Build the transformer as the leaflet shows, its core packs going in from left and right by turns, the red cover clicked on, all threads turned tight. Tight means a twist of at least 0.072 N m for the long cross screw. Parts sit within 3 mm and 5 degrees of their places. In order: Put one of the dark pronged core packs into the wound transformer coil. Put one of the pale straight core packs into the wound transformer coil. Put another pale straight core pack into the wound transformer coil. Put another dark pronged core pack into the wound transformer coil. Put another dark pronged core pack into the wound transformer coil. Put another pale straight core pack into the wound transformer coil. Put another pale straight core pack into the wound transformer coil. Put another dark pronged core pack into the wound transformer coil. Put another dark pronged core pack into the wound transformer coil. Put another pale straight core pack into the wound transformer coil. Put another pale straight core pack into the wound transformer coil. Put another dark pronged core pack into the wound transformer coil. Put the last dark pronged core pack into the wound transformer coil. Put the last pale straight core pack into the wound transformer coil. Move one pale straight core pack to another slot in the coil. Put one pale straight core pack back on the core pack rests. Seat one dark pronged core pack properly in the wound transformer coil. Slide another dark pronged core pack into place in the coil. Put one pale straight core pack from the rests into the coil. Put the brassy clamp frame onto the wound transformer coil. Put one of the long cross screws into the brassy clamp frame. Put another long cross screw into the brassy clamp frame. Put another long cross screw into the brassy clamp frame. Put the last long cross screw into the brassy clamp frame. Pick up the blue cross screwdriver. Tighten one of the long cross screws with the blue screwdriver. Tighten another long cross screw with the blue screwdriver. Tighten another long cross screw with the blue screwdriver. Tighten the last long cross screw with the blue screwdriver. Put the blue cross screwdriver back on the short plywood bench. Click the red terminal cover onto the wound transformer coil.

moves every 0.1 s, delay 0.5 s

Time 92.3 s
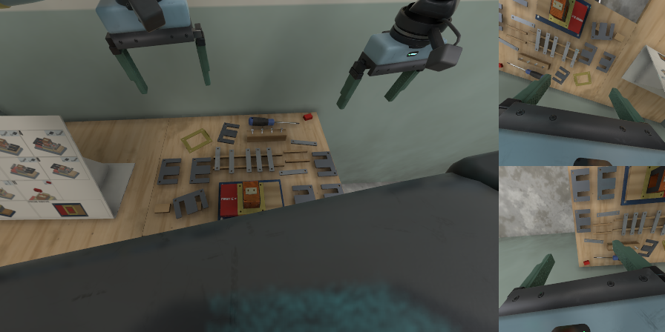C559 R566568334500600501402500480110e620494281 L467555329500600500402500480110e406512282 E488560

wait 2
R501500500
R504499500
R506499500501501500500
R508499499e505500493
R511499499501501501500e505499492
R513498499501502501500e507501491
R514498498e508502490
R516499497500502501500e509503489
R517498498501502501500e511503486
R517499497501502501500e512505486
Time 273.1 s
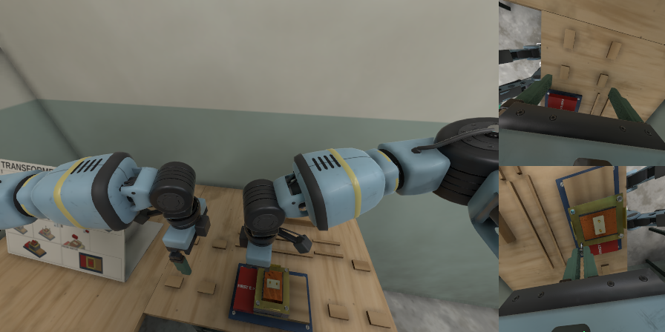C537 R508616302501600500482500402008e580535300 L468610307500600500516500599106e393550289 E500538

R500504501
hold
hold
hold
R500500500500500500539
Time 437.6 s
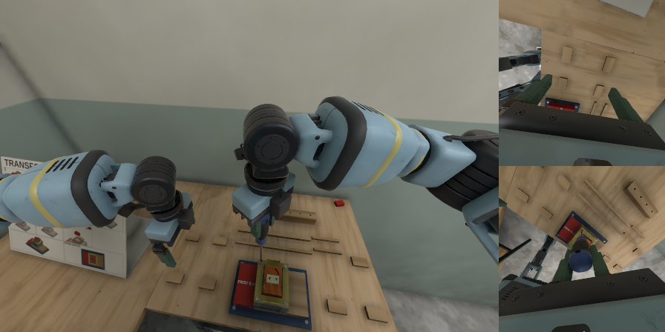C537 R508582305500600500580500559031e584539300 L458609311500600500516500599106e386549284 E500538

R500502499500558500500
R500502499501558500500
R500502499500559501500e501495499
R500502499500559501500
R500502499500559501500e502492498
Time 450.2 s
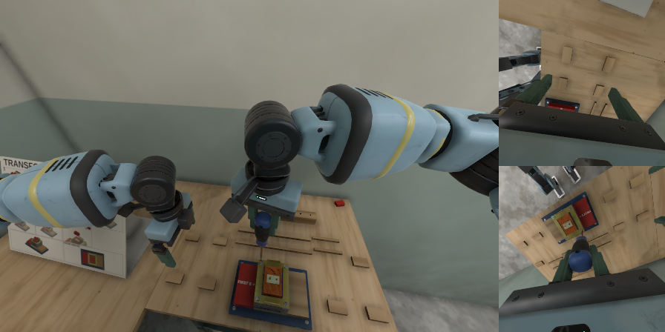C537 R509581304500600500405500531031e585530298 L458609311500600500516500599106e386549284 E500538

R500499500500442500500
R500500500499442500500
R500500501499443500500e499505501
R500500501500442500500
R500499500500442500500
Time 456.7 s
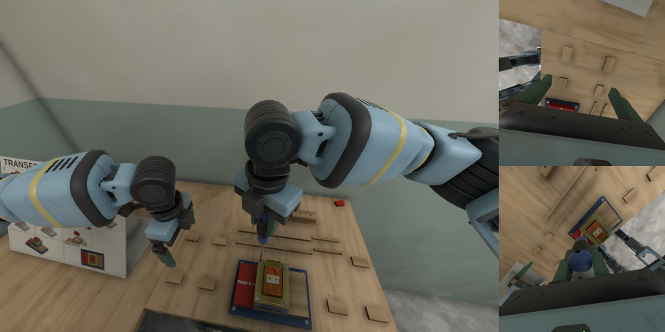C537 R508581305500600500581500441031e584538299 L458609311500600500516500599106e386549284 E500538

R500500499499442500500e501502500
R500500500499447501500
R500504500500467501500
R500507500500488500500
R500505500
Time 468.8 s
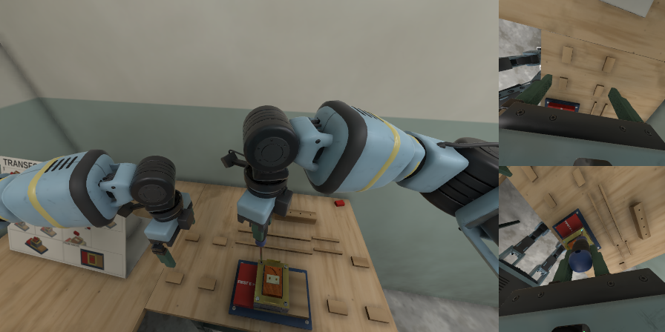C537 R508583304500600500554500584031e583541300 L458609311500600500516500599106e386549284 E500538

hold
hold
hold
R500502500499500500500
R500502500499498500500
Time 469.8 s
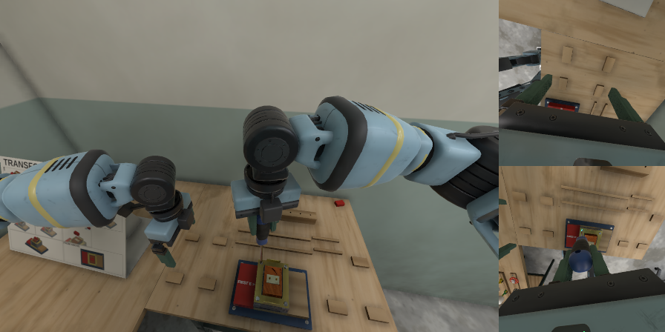C537 R508583305500600501598500521031e584538299 L458609311500600500516500599106e386549284 E500538

R520506532509525497500
R524512538511530497500
R526514540513533496500
R527513540513533496500
R527512539513533496500
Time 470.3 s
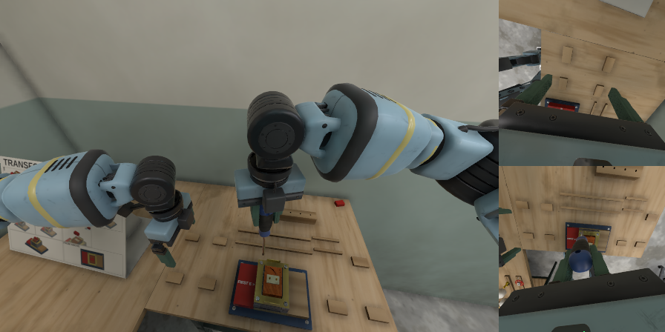C537 R510578308501600504599499511031e585536299 L458609311500600500516500599106e386549284 E500538

R526512537511532495500
R524511534509529494500
R525512533508529492500e485501505
R526512532506530489500e476494506
R526511533505531488500e470495506
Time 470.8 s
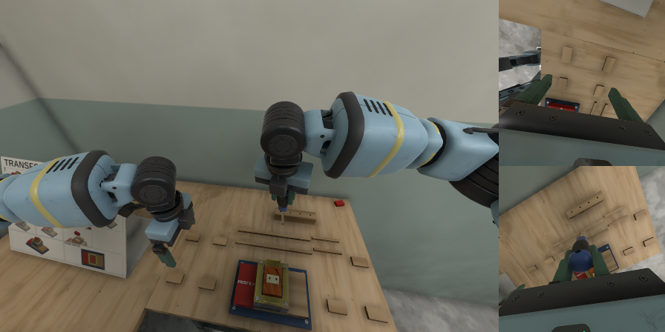C537 R524585329515597521588496453031e590535297 L458610311500600500516500599106e386549284 E500538

R526510534505531489500e466503507
R522510529504528490500
R519509524504523491500
R516507521504520492500
R513509516502517494500
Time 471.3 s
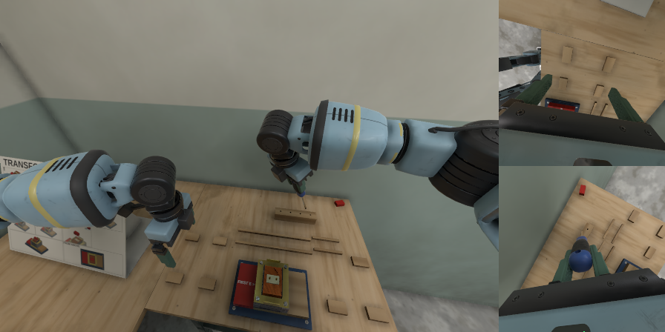C537 R539591348542589518547495412031e583536299 L458609311500600500516500599106e386549284 E500538

R509510513502513495500
R507511511501510496500
R504514507501507497500
R501518503
R500516501
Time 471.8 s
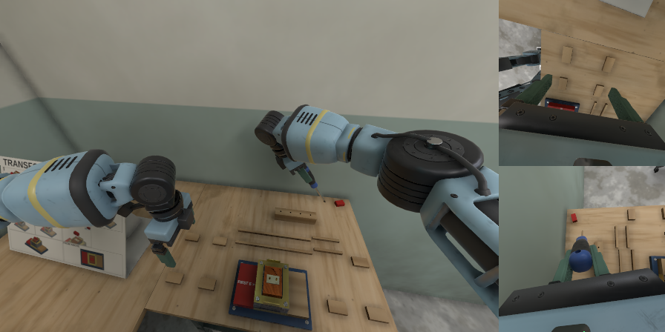C537 R550596362560580499501498400031e565541302 L458609311500600500516500599106e386549284 E500538

hold
hold
hold
R499501500500500500505
R498506500500500502500
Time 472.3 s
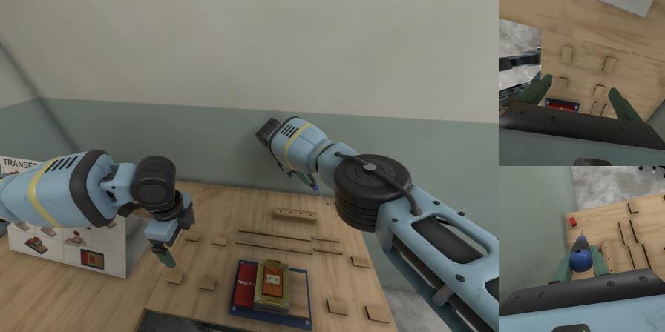C537 R553604366564576491487500401031e549551300 L458609311500600500516500599106e386549284 E500538

R494512500500500504500
R488517501501500509500
R482520502502500514500
R481524503502500517500
R482526503502500518500
R483527503502500518500
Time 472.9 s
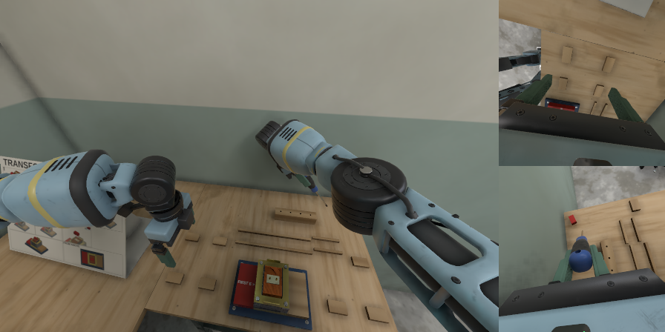C537 R553606366563577492487500401031e548552300 L458609311500600500516500599106e386549284 E500538

R485526503503500518500
R487527502503500518500e523508502
R489526502502500517500
R492524501502500515500
R494522500502500513500
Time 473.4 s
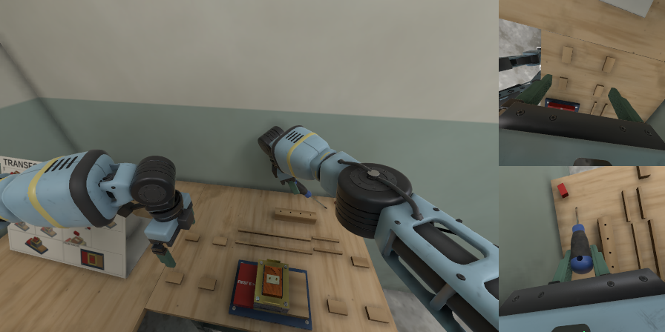C537 R544617367543590494487500401032e552555300 L458609311500600500516500599106e386549284 E500538

R496518501501501511500
R497515501501500509500
R498508500501500506500
R500502500
R500500500
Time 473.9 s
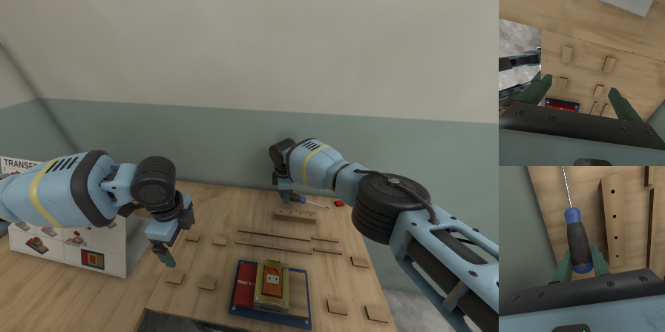C537 R537632368513599498487500401032e562561301 L458609311500600500516500599106e386549284 E500538

hold
hold
R500500500500500500515
hold
hold
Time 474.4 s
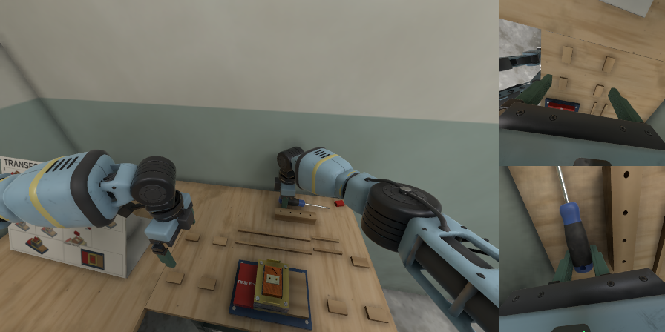C537 R536638368500600500486500401032e567565300 L458609311500600500516500599106e386549284 E500538

hold
R500494500
R500485500
R503478499500502501500
R507478497500506502500
R514483494501512504500
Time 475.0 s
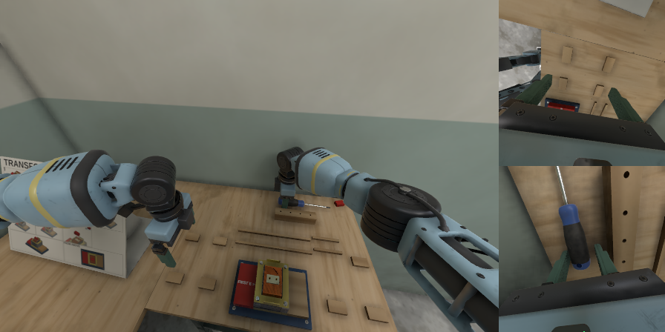C537 R536638368500600500487500401046e567565300 L458609311500600500516500599106e386549284 E500538

R522487491502520506500e547491493
R528490489503525507500
R530492488504527508500
R531494490505527508500
R532495494506527507500
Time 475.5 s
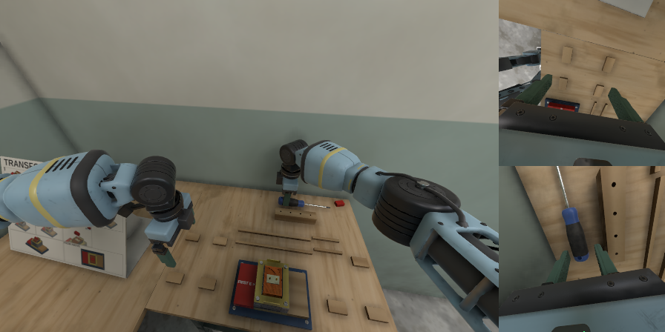C537 R538630367499600501482500402046e573561300 L458609311500600500516500599106e386549284 E500538

R534498496507527507500
R537499497508529507500
R539500498508530506500e534498475
R539502498508529505500e529498476
R536503500507524505500e523501479
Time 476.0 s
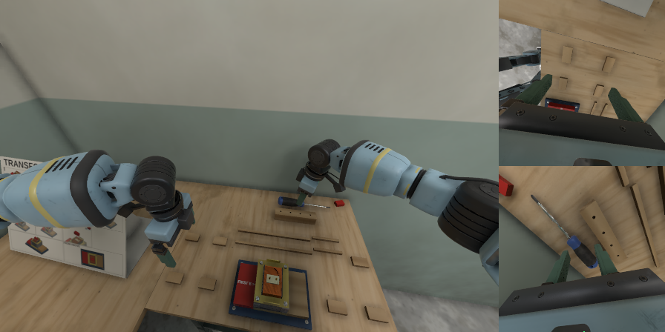C537 R552624362488599511441502419046e600559293 L458609311500600500516500599106e386549284 E500538

R533506503505519503500e515503485
R531508506503515502500e509503490
R529510507503512501500
R525510506502510500500
R520508504501507500500
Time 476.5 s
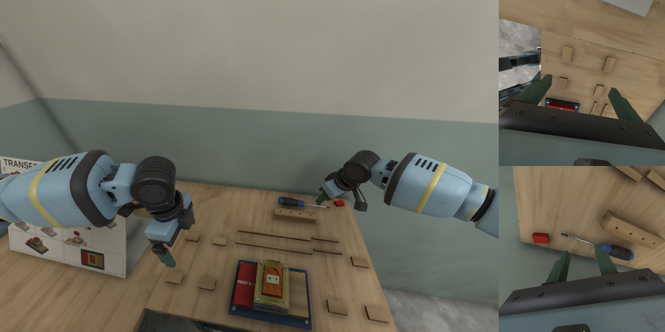C537 R572623360488594532408502461046e620559279 L458609311500600500516500599106e386549284 E500538

R512504503501504500500
hold
hold
R500500500
hold
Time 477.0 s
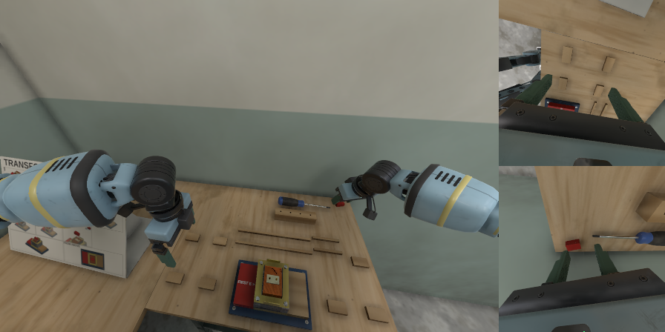C537 R589628363495591541401500488046e625561274 L458609311500600500516500599106e386549284 E500538

hold
R500506505
R500513510500499500500
R499515510
R500513508500499500500
R500512506
R500510505
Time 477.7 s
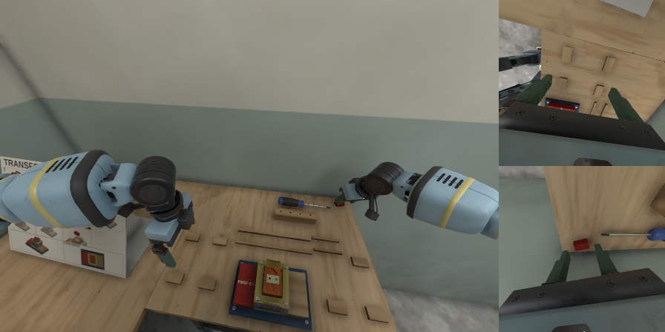C537 R592629364497591542400500492046e625561273 L458609311500600500516500599106e386549284 E500538

hold
hold
R500500500
hold
hold
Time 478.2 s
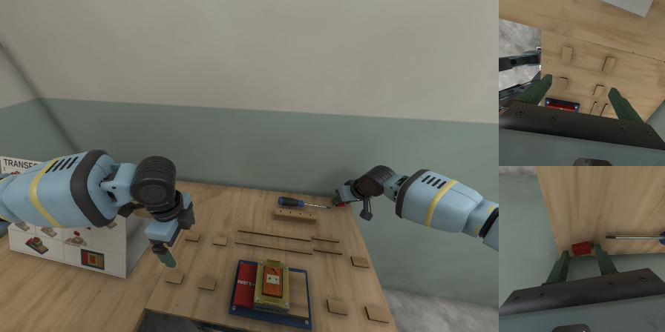C537 R592636368496591542400500490046e621565277 L458609311500600500516500599106e386549284 E500538

R500501500500500500474
hold
hold
hold
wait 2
R500494498
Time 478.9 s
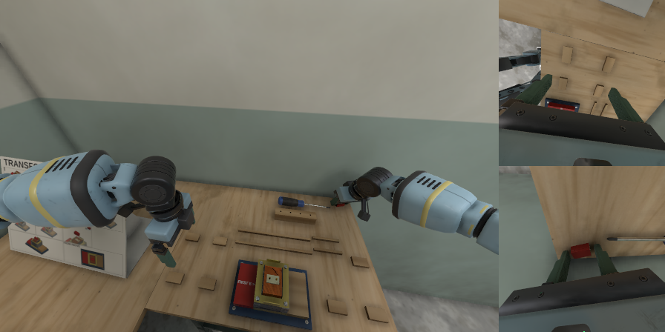C537 R592637369496591542400500490038e620566277 L458609311500600500516500599106e386549284 E500538

R499483494
R494477489e511486493
R487480484500502500500
R479484477500503500500
R470486471500504500500
R465486466500504500500
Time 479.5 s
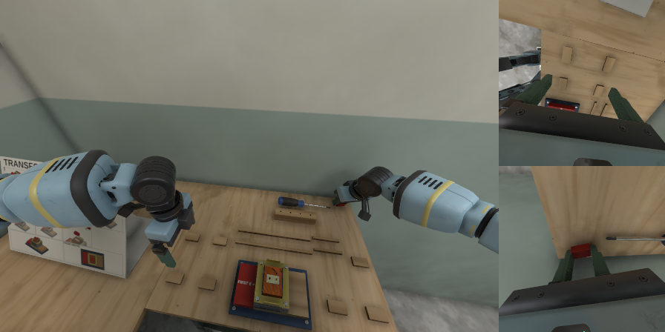C537 R592635368496591542400500490031e620565277 L458609311500600500516500599106e386549284 E500538

R463486464500504500500
R462485464499505500500
R461485464499505500500e495496507
R461486465500505500500e492496510
R462486464500505500500
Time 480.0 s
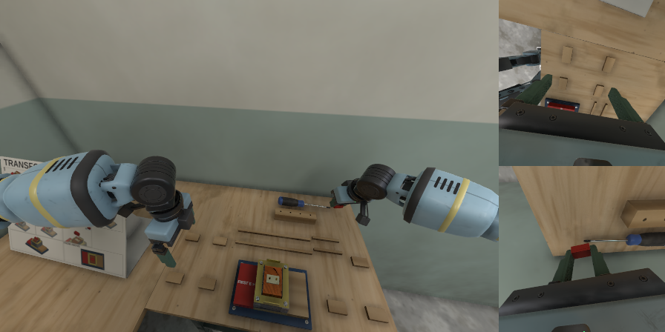C537 R580626356498590543400500495031e626560273 L458609311500600500516500599106e386549284 E500538

R462486464499504500500
R462485464499504500500
R462485465500505500500
R461486464500505500500e471500524
R463487465500504500500e467499524
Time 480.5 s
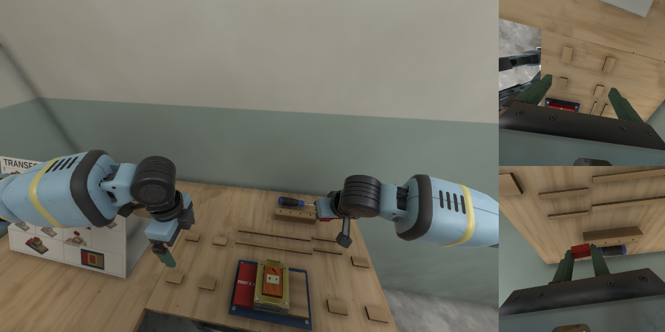C537 R559617336502590543400500504031e625559274 L458609311500600500516500599106e386549284 E500538

R466489467500504500500e465503522
R466493468499503500500e461503522
R466498468499502500500e459492522
R468501469e457481520
R471502471500501500500e457476518
